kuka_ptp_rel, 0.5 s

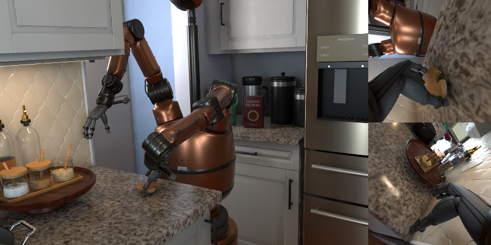R joints -32 23 -28 126 -99 11 98, 474 -140 1068, 0 0 -100, 100 0 0, 81, tips 13 -10 103, 18 89 104, 3 90 105, -11 90 102. L joints 25 83 51 35 -35 103 -167, 552 171 934, 15 -48 -86, 96 29 0, 48, tips 13 2 104, 12 -80 105, 5 -37 58, -8 -34 52. Torso joints 194. Camera 1434 947 1382, -80 -56 -20, -57 82 -5

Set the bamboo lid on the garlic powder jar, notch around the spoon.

R: PTP_REL {A1 0.04, A2 0.07, A3 -0.03, A4 -0.08, A5 0.08, A6 -0.08, A7 -0.10}
L: PTP_REL {A1 5.10, A2 -11.08, A3 3.69, A4 18.08, A5 8.42, A6 -19.99, A7 26.12}
L: GRIP(33.5)
L: SET_thumb({thumb_x 0.0, thumb_y -0.9, thumb_z 0.3})
L: SET_middle({middle_x 0.0, middle_y -0.1, middle_z -3.1})
L: SET_ring({ring_x 0.0, ring_y 0.0, ring_z -2.2})
